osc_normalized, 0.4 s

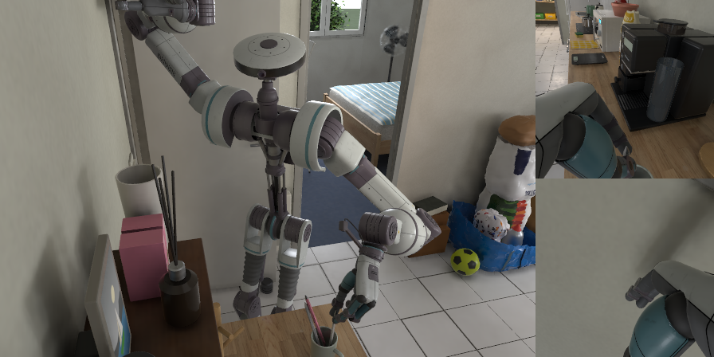R 411 -111 916, 79 60 11, 60 -80 2, 119, tips 21 -14 152, 30 130 154, 6 130 155. L 464 476 197, 38 -42 -82, -73 -68 1, 0, tips 22 -45 152, 25 -69 154, 8 -55 83. Camera 1200 708 997, -76 -45 -47, -52 86 0

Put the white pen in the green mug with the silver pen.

[0.000, 0.000, 0.000, 0.000, 0.000, 0.000, -1.00, 0.000, 0.000, 0.000, 0.000, 0.000, 0.000, 0.000, 0.000, 0.000, 0.003, -0.008, -0.095, 0.000, 0.000, 0.000, 1.00, 0.000, 0.000, 0.000, 0.000, 0.000, 0.000, 0.000, 0.000, 0.000]
